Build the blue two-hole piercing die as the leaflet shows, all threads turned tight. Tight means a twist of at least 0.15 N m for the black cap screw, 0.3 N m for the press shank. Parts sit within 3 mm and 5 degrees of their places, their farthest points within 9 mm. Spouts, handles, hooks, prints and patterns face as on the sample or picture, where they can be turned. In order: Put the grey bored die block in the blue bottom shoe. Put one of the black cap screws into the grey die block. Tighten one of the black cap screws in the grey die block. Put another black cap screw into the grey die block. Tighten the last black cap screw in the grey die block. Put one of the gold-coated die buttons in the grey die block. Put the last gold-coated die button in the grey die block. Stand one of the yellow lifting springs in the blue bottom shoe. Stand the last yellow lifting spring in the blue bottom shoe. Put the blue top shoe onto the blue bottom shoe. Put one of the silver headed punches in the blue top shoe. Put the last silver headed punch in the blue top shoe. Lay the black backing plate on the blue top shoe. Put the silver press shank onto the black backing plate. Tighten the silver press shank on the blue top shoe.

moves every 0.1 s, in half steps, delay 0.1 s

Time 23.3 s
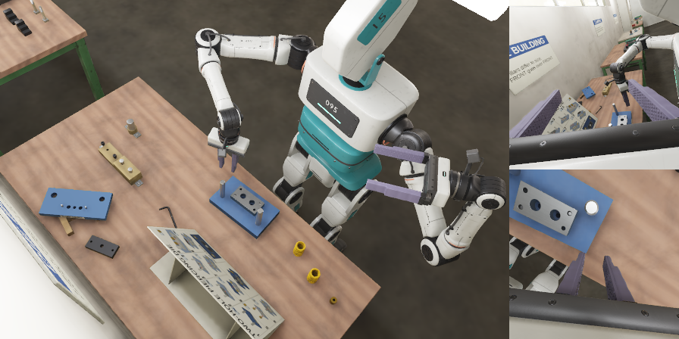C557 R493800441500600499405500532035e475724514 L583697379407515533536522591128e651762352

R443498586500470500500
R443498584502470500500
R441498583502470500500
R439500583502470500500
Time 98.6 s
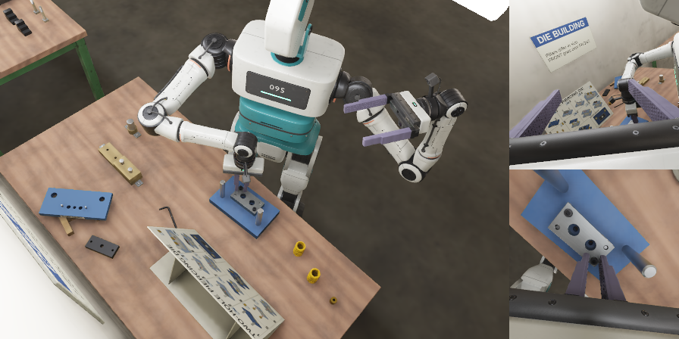C557 R507808422499600500400499497020e436743445 L576698410403515479483522596128e648762423

R500500500502390500500
R502498500502392500500
R500500500502392500500
R500500500502390500500
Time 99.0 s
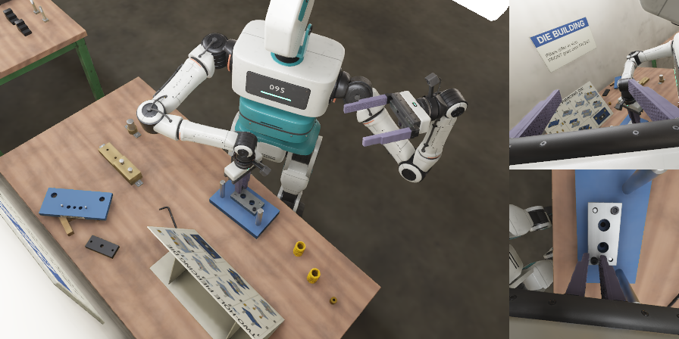C557 R507808422499600499428499431020e436740444 L576698410403515479483522596128e648762423

R500500500502390500500
R500500500500390500500
R500500500500390500500
R500500500502390500500
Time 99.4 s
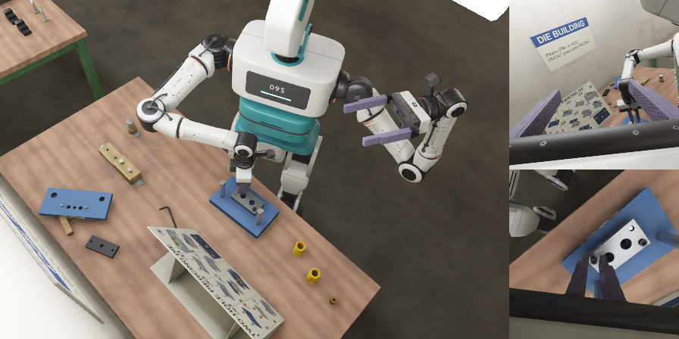C557 R507808422499600499513499401020e436737444 L576698410403515479483522596128e648762423

R500500500502390500500
R500500500502390500500
R500500500502390500500
R500500500500390500500
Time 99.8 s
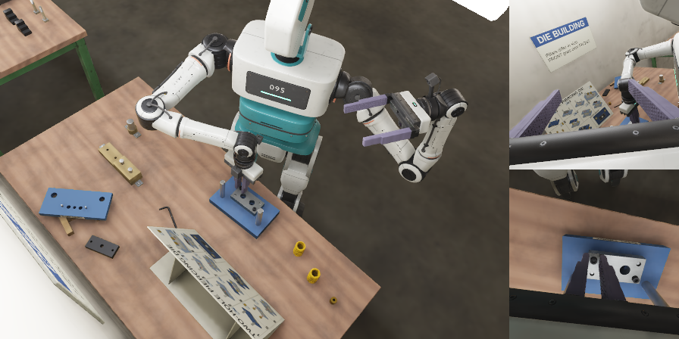C557 R507808422499600499582500443020e436734443 L576698410403515479483522596128e648762423

R500500500500392500500
R500500500502392502500
R500500500502390502500e505482495
R500500500502392500500
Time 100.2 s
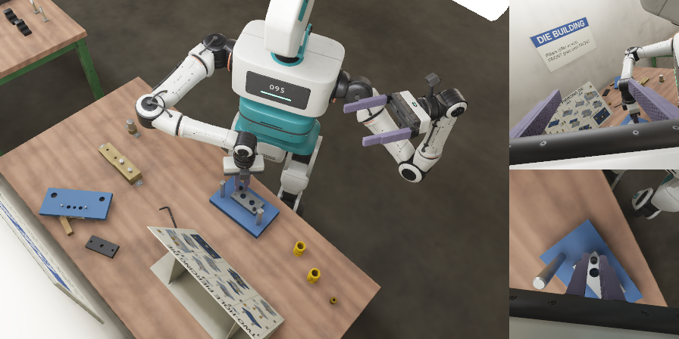C557 R507808422499600499598501522020e436732443 L576698410403515479483522596128e648762423

R500498500500408500500
R500500500500428500500
R498500500500460500500
hold
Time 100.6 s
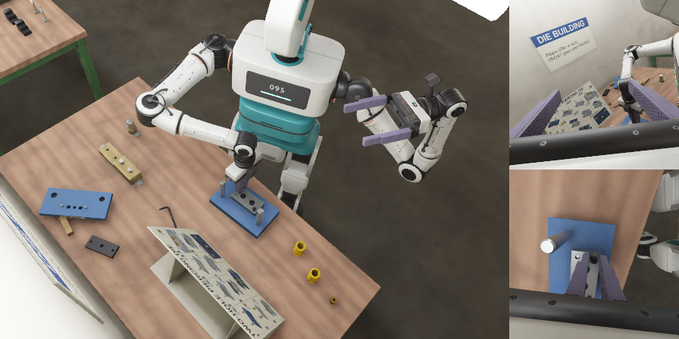C557 R507808422499600499561501579020e436729442 L576698410403515479483522596128e648762423

R500500500500498500500
R500500500500500500481
hold
hold
hold
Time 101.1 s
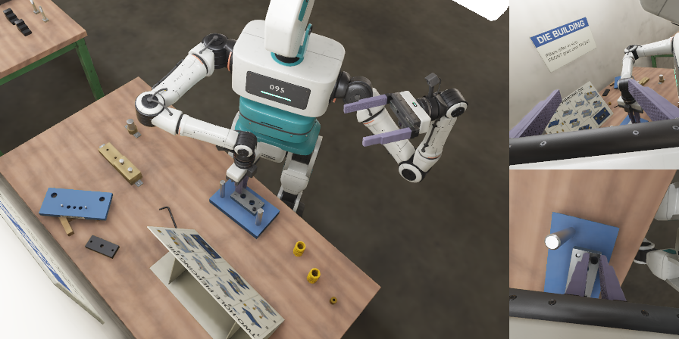C557 R507808422499600499556501583020e436729443 L576698410403515479483522596128e648762423

hold
hold
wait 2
R500500500500528500500
R500500500500560500500
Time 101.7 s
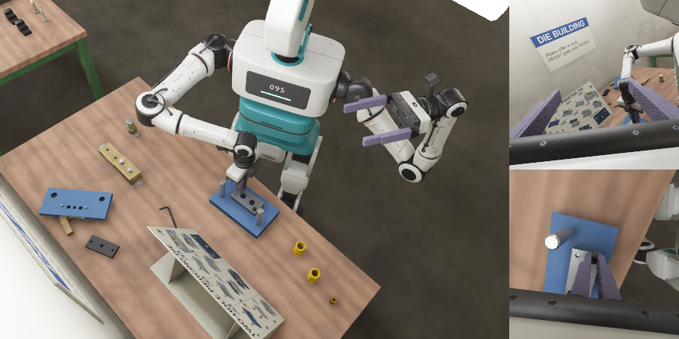C557 R507808422499600499559501581012e436729443 L576698410403515479483522596128e648762423

R500500500500584500500
R500500500500600500500
R500500500498608500500
R500500500498610500500
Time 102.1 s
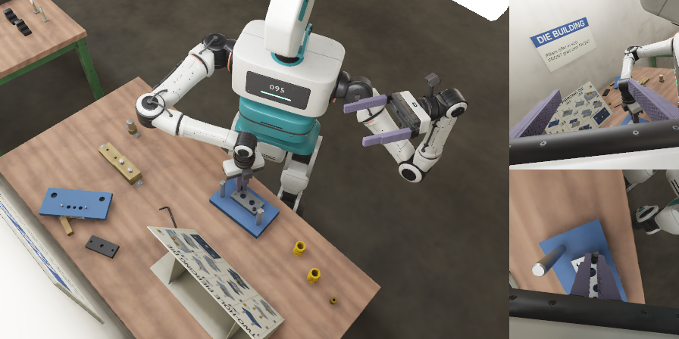C557 R507808422499600500596501527012e436731443 L576698410403515479483522596128e648762423

R500500500498610500500
R500500500498610500500
R500500500498610500500e502508500
R500500500498608500500
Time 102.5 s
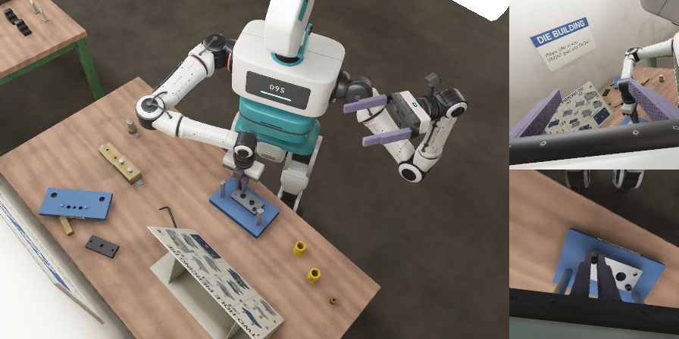C557 R507808422499600500585501447012e436734443 L576698410403515479483522596128e648762423

R500500500498608500500
R500500500498610500500
R500500500498610500500
R500500498498610500500
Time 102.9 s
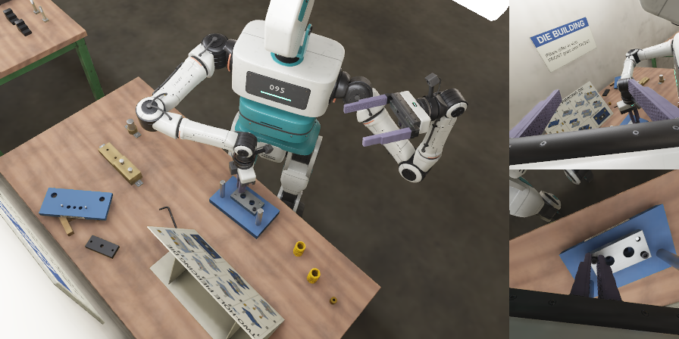C557 R507808422499600500518500402012e436736444 L576698410403515480483522596128e648762423

R500500498496610499500
R500500498496610501500
R500500498498610502500
R500500498498610500500
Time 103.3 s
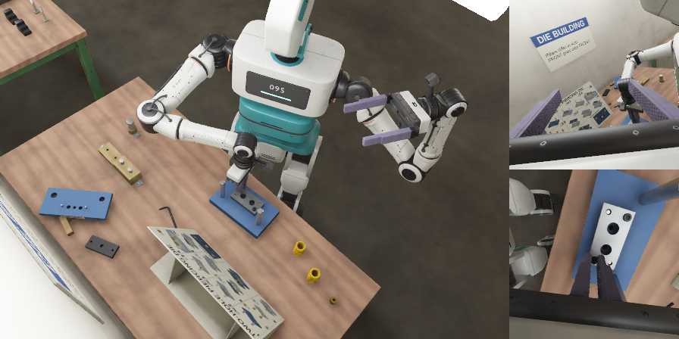C557 R507808422499600500439500421012e436740444 L576698410403515479483522596128e648762423

R500500498496608499500e502510502
R500500498496608501500
R500500498498610502500
R500500498498610500500
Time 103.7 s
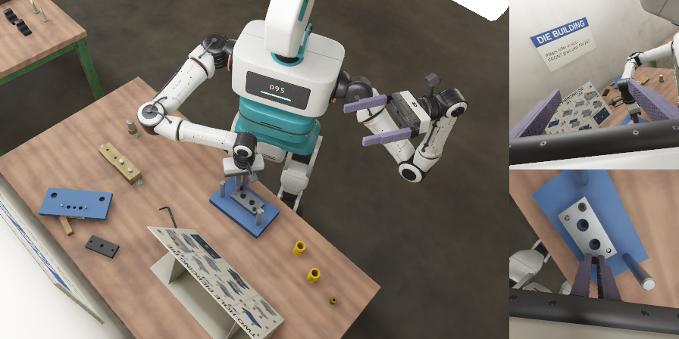C557 R507808422499600500402499481012e436743445 L576698410403515479483522596128e648762423

R500500498498610502500
R500500498498610502500
R500500498498610500500
R500500498498606500500
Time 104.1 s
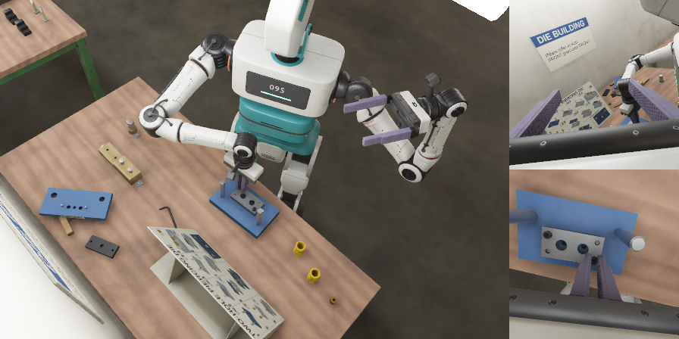C557 R507808422499600500427499568012e437747446 L576698410403515479483522596128e648762423

R500500498498592502500
R500500498498572502510
R500500498498540500507
hold
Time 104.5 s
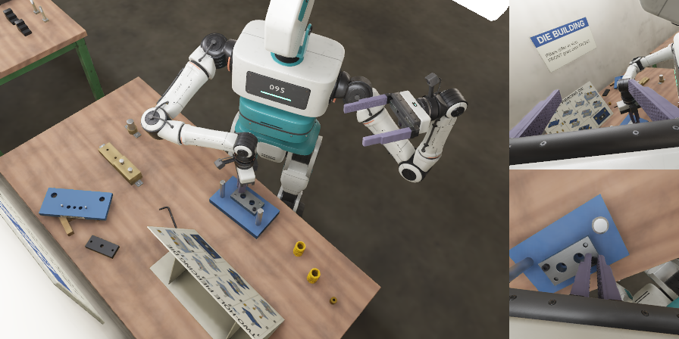C557 R507808422499600500480500598012e438751447 L576698410403515479483522596128e648762423

hold
R500500500498500500500
hold
R500500502500494500500
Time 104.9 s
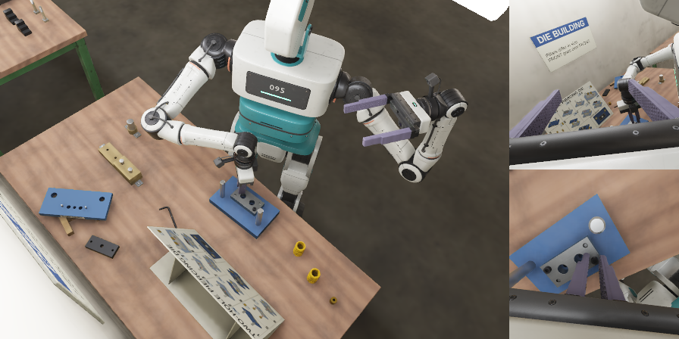C557 R507808422499600499483501598019e438751447 L576698410403515479483522596128e648762423

R500500500500470500500
R500500500500442500500
R500500500502418500500
R500500500502400500500
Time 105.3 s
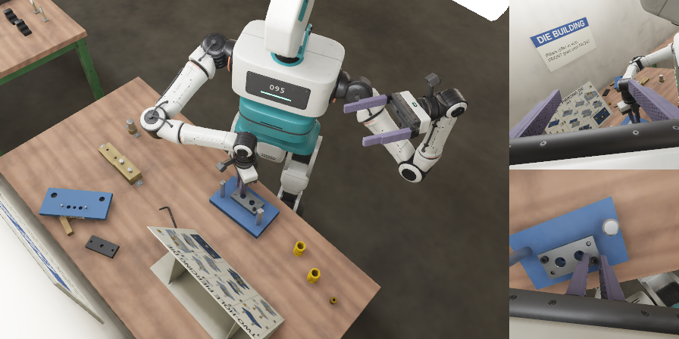C557 R507808422499600499454500589019e437750447 L576698410403515479483522596128e648762423

R500500500500392500500
R500500500500390500500e495474495
R500500500502390500500
R500500500502390500500
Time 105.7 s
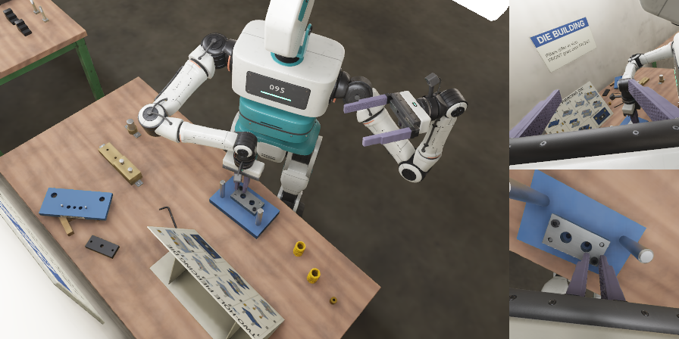C557 R507808422499600499404499527019e437745445 L576697410403515479483522596128e648762423

R500500500500390500500
R500500500500390500500
R500500500502392500500
R500500500502392500500
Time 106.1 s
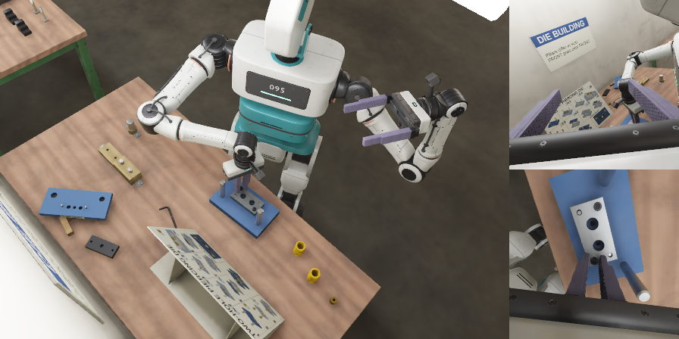C557 R507808422499600499415499447019e436741445 L576698410403515479483522596128e648762423

R500500500500390500500
R500500500500390500500
R500500500502390500500
R500500500502390500500
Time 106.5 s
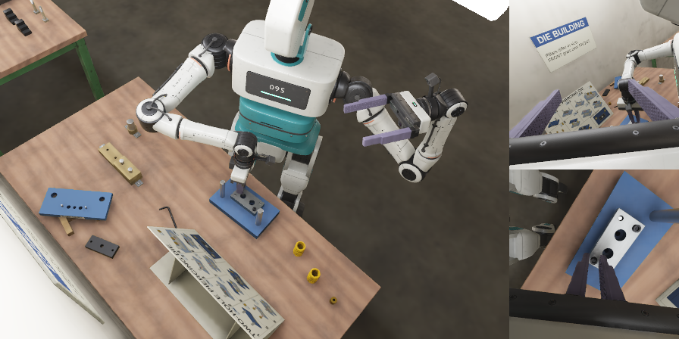C557 R507808422499600499482499402019e436738444 L576698410403515479483522596128e648762423

R500500500502390500500
R500500500502390500500
R500498500502390500500
R500498500500390500500
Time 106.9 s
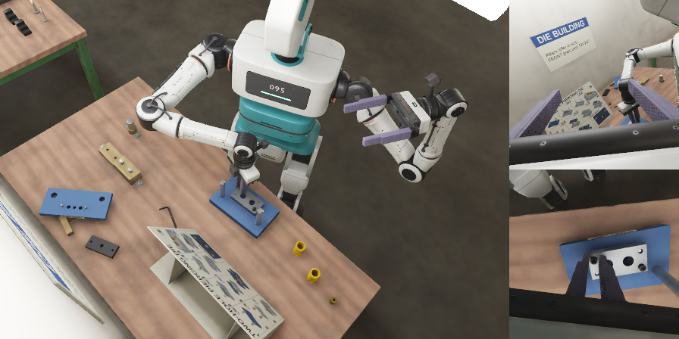C557 R507808422499600500561500421019e436735443 L576698410403515479483522596128e648762423

R500500500500390500500
R500500500502392502500e501482496
R500500500502392502500
R500500500502390500500
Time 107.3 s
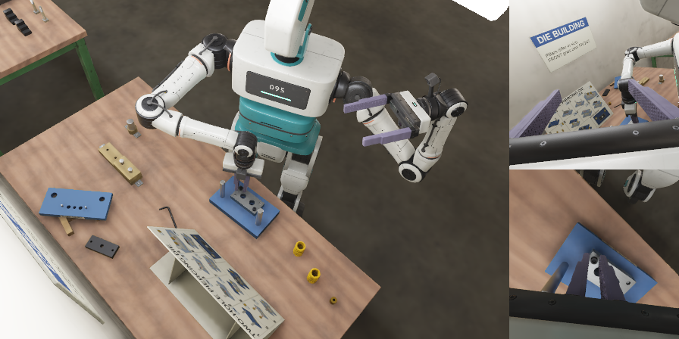C557 R507808422499600499600501492019e436732443 L576697410403515479483522596128e648762423

R500500500502390500500
R500500500500394500500
R500500500500408500500
R500500500502428500500
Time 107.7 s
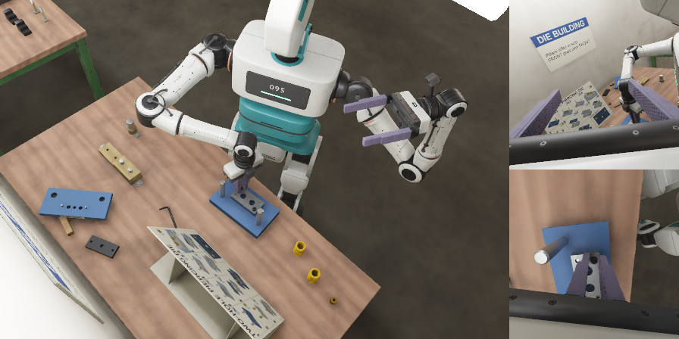C557 R507808422499600499575501566019e436730443 L576698410403515479483522596128e648762423

R500500500502460500500
R500500500500486500500
hold
R498500500500500500481
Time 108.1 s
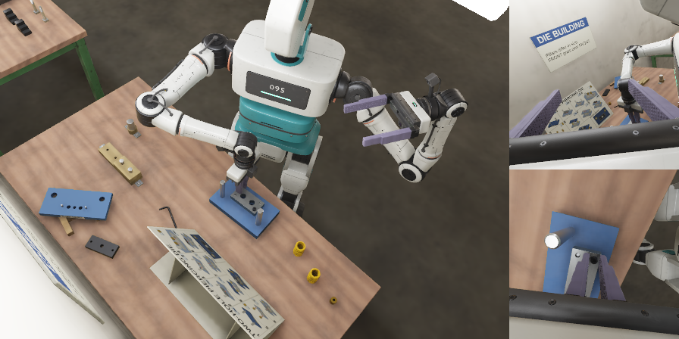C557 R507808422499600500555501583019e436729442 L576698410403515479483522596128e648762423

hold
hold
hold
hold
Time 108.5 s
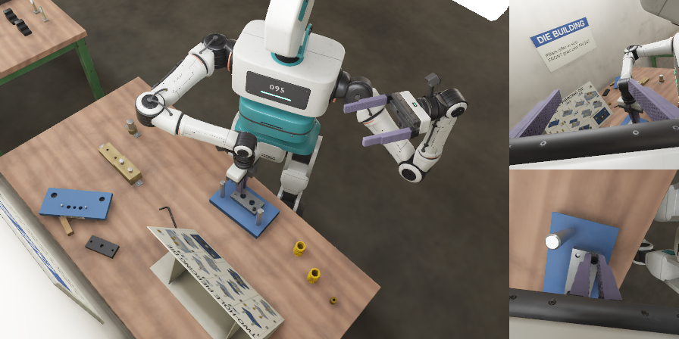C557 R507808422499600500555500583012e436729443 L576698410403515479483522596128e648762423

hold
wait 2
R500500498498530500500
R500500498498562500500
R500500498498584500500
